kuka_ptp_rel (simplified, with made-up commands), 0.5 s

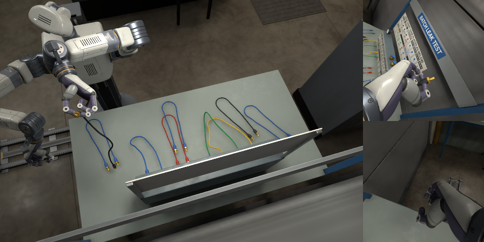R joints 116 44 -97 105 -97 101 -20, 573 -216 233, 45 31 -84, 0 -94 -35, 14, tips 17 26 106, 18 68 108, 6 44 75, -10 40 66, -21 39 60. L joints 146 13 -97 72 -114 88 -16, 611 57 651, 94 -33 -11, -30 -93 21, 3, tips 20 -33 106, 18 -57 108, 7 -45 62, -10 -42 56, -22 -42 51. Torso joints 652. Base. Camera 980 251 1350, -37 13 -92, 27 96 2

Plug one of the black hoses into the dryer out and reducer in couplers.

R: PTP_REL {A1 0.01, A2 0.07, A3 0.01, A4 -0.06, A5 -0.02, A6 -0.01, A7 -0.13}
R: GRIP(14.1)
L: PTP_REL {A1 -7.61, A2 -15.49, A3 -1.07, A4 -24.32, A5 -3.45, A6 -6.95, A7 -4.87}
L: GRIP(0.0)
